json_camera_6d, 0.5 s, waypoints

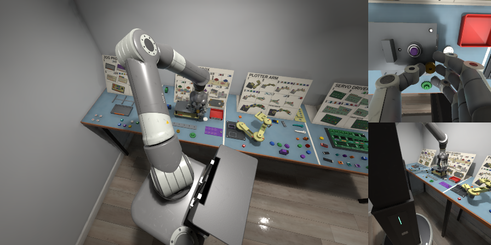R 96 -87 974, 4 57 82, 97 17 -16, 19, tips 0 -21 175, 30 15 177, 0 22 179, -30 14 177. Base. Head -64 56. Camera 874, 0 -56 -83
{"arm": {"position": [0.096, -0.087, 0.974], "rotation": [0.236, -0.805, 0.545, 0.971, 0.173, -0.165], "gripper": 0.019, "thumb": [0.000, -0.021, 0.175], "index": [0.030, 0.015, 0.177], "middle": [0.000, 0.022, 0.179], "ring": [-0.030, 0.014, 0.177]}, "base": [0.000, 0.000, 0.000], "head": [-1.117, 0.976]}

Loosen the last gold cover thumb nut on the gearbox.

{"arm": {"position": [0.096, -0.086, 0.974], "rotation": [-0.048, -0.828, 0.559, 0.998, -0.057, 0.001], "gripper": 0.026, "thumb": [0.000, -0.024, 0.175], "index": [0.030, 0.019, 0.177], "middle": [0.000, 0.026, 0.179], "ring": [-0.030, 0.018, 0.177]}, "base": [0.000, 0.000, 0.000], "head": [-1.117, 0.976]}
